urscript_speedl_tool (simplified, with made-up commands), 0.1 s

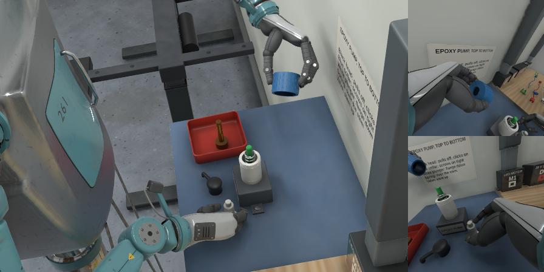R -68 914 665, 22 61 76, 96 0 -28, 20, tips 15 22 125, 15 71 125, 7 43 74. L 70 743 849, -19 57 -80, -97 0 23, 45, tips 15 -16 124, 22 -76 126, 4 -76 125. Camera 955, -9 72 69, 99 13 0

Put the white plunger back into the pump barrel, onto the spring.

right: speedl(in_tool([0.000, 0.000, 0.000, 0.00, 0.00, 0.00]), a=5)
right: rq_move(215)
right: set_thumb([0.004, 0.062, 0.000])
right: set_index([0.002, -0.043, -0.005])
right: set_middle([0.000, 0.000, 0.000])
left: speedl(in_tool([0.000, 0.000, 0.000, 0.00, 0.00, 0.00]), a=5)
left: rq_move(175)
left: set_thumb([0.000, 0.000, 0.000])
left: set_index([0.000, 0.000, 0.000])
left: set_middle([0.000, 0.000, 0.000])
